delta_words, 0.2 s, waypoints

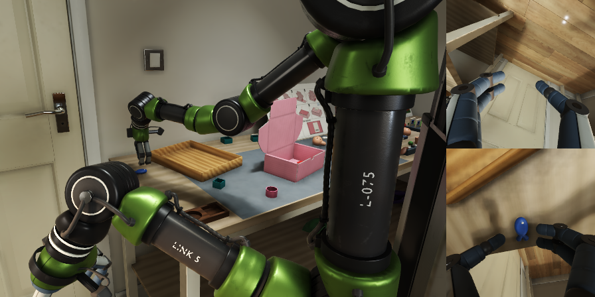R -287 434 1096, 0 100 0, 45 0 -89, 45, tips 0 -32 130, 12 30 131, -12 30 131. L -239 406 427, -20 88 44, -60 24 -76, 50, tips 0 34 145, 12 -34 146, -12 -33 147. Base. Camera 1277, 1 32 95, 100 -3 0

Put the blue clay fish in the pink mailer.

R right 0 tipaway 0 open 1t500500500i500500500m500501500 L right 0 open 1t500499500i500500500m500500500 B500500500
